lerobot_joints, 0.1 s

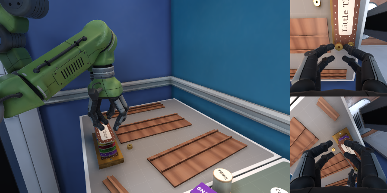R joints -29 -55 73 98 113 156 -10, 289 -80 140, 0 0 -100, -88 47 0, 28, tips 18 -22 147, 18 22 147, -18 22 146, -18 -22 147. L joints -24 -45 49 110 116 153 140, 284 105 95, 0 0 -100, -100 0 0, 22, tips 18 19 146, 18 -19 147, -18 -19 146, -18 18 147. Torso joints 750. Base. Camera 241 -589 386, 30 90 -31, 94 -33 -5
{"right_j1.pos": -29.4, "right_j2.pos": -54.7, "right_j3.pos": 72.8, "right_j4.pos": 97.9, "right_j5.pos": 112.8, "right_j6.pos": 156.2, "right_j7.pos": -9.9, "right_grip.pos": 22, "right_thumb_x.pos": 18.4, "right_thumb_y.pos": -22.3, "right_thumb_z.pos": 146.7, "right_index_x.pos": 18.4, "right_index_y.pos": 21.8, "right_index_z.pos": 146.5, "right_middle_x.pos": -18.4, "right_middle_y.pos": 21.9, "right_middle_z.pos": 146.5, "right_ring_x.pos": -18.4, "right_ring_y.pos": -21.7, "right_ring_z.pos": 146.6, "left_j1.pos": -24.4, "left_j2.pos": -44.6, "left_j3.pos": 48.9, "left_j4.pos": 110.5, "left_j5.pos": 116.1, "left_j6.pos": 152.7, "left_j7.pos": 140.5, "left_grip.pos": 18, "left_thumb_x.pos": 18.3, "left_thumb_y.pos": 19.4, "left_thumb_z.pos": 146.2, "left_index_x.pos": 18.4, "left_index_y.pos": -18.9, "left_index_z.pos": 146.6, "left_middle_x.pos": -18.4, "left_middle_y.pos": -18.6, "left_middle_z.pos": 146.3, "left_ring_x.pos": -18.4, "left_ring_y.pos": 18.4, "left_ring_z.pos": 146.7, "t1.pos": 749.8, "forward.pos": 0.0, "left.pos": 0.0, "turn_left.pos": 0.0}

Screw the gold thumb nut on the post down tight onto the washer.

{"right_j1.pos": -29.4, "right_j2.pos": -54.7, "right_j3.pos": 72.9, "right_j4.pos": 97.9, "right_j5.pos": 112.7, "right_j6.pos": 156.3, "right_j7.pos": -10.0, "right_grip.pos": 22, "right_thumb_x.pos": 18.4, "right_thumb_y.pos": -22.3, "right_thumb_z.pos": 146.8, "right_index_x.pos": 18.4, "right_index_y.pos": 21.5, "right_index_z.pos": 146.7, "right_middle_x.pos": -18.4, "right_middle_y.pos": 22.2, "right_middle_z.pos": 146.5, "right_ring_x.pos": -18.4, "right_ring_y.pos": -21.4, "right_ring_z.pos": 146.7, "left_j1.pos": -24.8, "left_j2.pos": -43.3, "left_j3.pos": 46.2, "left_j4.pos": 112.6, "left_j5.pos": 114.1, "left_j6.pos": 154.9, "left_j7.pos": 150.1, "left_grip.pos": 18, "left_thumb_x.pos": 18.3, "left_thumb_y.pos": 19.5, "left_thumb_z.pos": 146.2, "left_index_x.pos": 18.4, "left_index_y.pos": -18.7, "left_index_z.pos": 146.6, "left_middle_x.pos": -18.4, "left_middle_y.pos": -18.1, "left_middle_z.pos": 146.2, "left_ring_x.pos": -18.4, "left_ring_y.pos": 18.3, "left_ring_z.pos": 146.6, "t1.pos": 749.8, "forward.pos": 0.0, "left.pos": 0.0, "turn_left.pos": 0.0}
